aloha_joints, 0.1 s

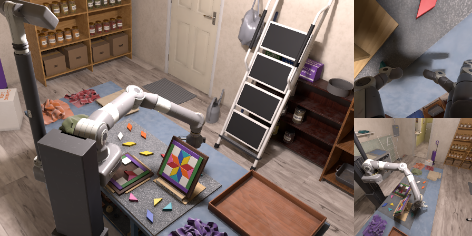R joints -4 92 -63 72 65 76 -108, 640 -308 70, 5 2 -100, 94 33 5, 46, tips 0 -36 158, 30 122 159, 0 34 160, -30 125 157. Torso joints 981. Base. Camera -902 -674 1435, 79 25 -57, 34 -94 6
[-0.077, 1.604, -1.101, 1.252, 1.136, 1.318, -1.882, 0.30, 0.000, -0.036, 0.158, 0.030, 0.122, 0.159, 0.000, 0.034, 0.160, -0.030, 0.125, 0.157, 0.981, 0.000, 0.000, 0.000]

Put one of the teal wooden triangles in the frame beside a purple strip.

[-0.015, 1.599, -1.090, 1.305, 1.170, 1.293, -1.854, 0.30, 0.000, -0.036, 0.158, 0.030, 0.125, 0.156, 0.000, 0.034, 0.160, -0.030, 0.125, 0.157, 0.981, 0.000, 0.000, 0.000]
